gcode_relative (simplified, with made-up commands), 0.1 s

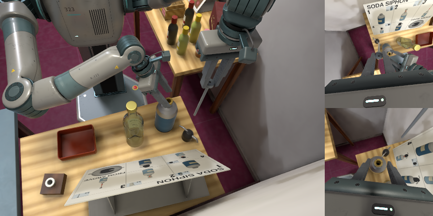R 506 250 243, 17 47 -87, 94 -34 0, 60. L 608 326 460, 0 0 -100, -3 -100 0, 25. Base. Camera 906 79 922, -46 18 -87, 24 97 8

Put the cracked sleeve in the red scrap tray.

T1 G91 G1 X0.3 Y1.3 Z-2.5
T2 G91 G1 X0.0 Y0.0 Z0.0 A0.0 B0.0 C0.0 S15.5
